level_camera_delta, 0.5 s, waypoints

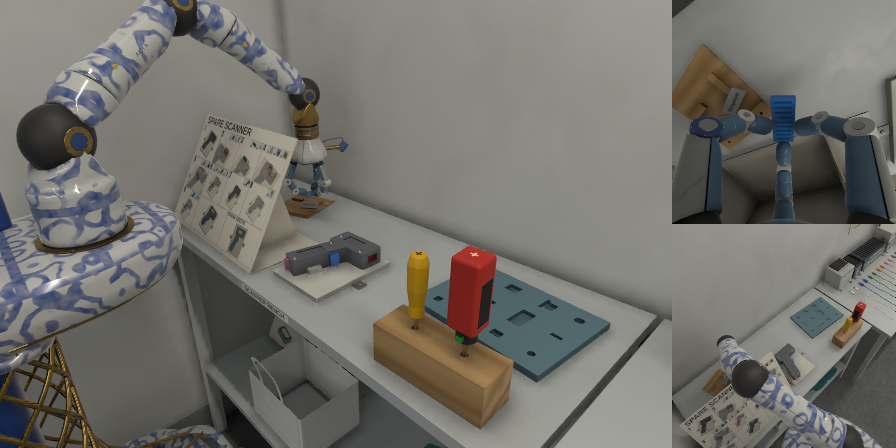R -84 426 1125, 0 100 2, -26 2 -96, 25, tips 0 -22 133, 17 11 133, -17 9 132. Base. Camera 1303, -2 42 91, 100 5 0

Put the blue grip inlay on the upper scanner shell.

R546493392500491500485t500504497i497494497m502498499 B500500500
